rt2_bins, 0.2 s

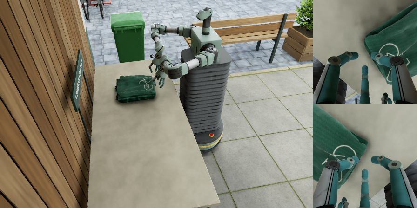R 447 -96 925, 25 0 -97, -97 0 -25, 36, tips 0 -26 146, 23 13 147, -22 13 147. L 446 119 927, 25 0 -97, 97 0 25, 37, tips 0 26 147, 23 -13 147, -23 -13 147. Base. Camera 682 1731 2117, -10 -75 -65, -99 16 -4

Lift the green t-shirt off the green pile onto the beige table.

0 135 127 145 128 129 128 189 128 128 128 128 128 128 128 128 128 136 129 144 128 128 128 190 128 128 128 128 128 128 128 128 128 128 128 128
